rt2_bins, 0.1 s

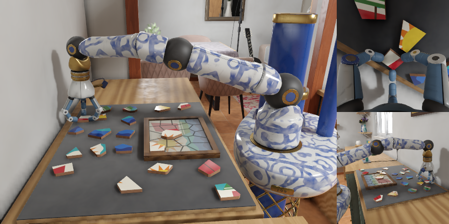R 227 -634 17, 1 -6 -100, 80 59 -3, 42, tips 0 -30 133, 25 13 132, -26 13 132. Base. Camera 941 0 407, -85 -37 -37, -39 92 0

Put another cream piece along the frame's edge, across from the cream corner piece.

0 128 128 129 128 128 128 206 128 128 128 128 128 128 128 128 128 128 128 128
